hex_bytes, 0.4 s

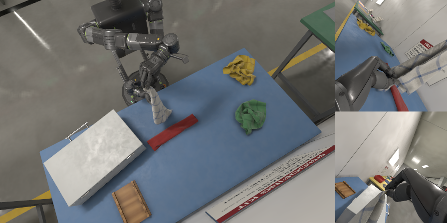R -143 734 427, -44 70 -56, -42 -71 -56, 0, tips 13 37 125, 25 44 124, 6 48 126, -10 43 56, -22 41 51. L -139 1058 474, 40 5 -91, -91 0 -40, 0, tips 14 -39 125, 25 -48 125, 7 -48 126, -10 -40 64, -21 -39 58. Base. Camera 2019, -6 92 38, 100 6 0

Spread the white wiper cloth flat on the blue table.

800800800800800800FFF80080080080080080080080080080080080080080080080A7FF80B800800800FFF8008008008008008008008008008028027CB8097FC7E0800800800
